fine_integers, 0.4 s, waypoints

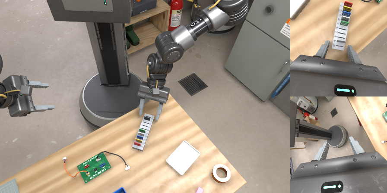R 591 -51 194, -51 42 -75, 85 37 -37, 66. L 544 284 30, 50 -14 -85, -27 -96 0, 58. Camera 985 288 790, -57 -3 -82, -5 100 0
59131,-5063,19378,-14468,-19364,-400,6583,54424,28421,2984,29280,-4013,8281,5783

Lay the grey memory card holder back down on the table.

59111,-5060,19385,-14467,-19367,-402,6583,53957,28511,8646,29287,-3999,8281,5783
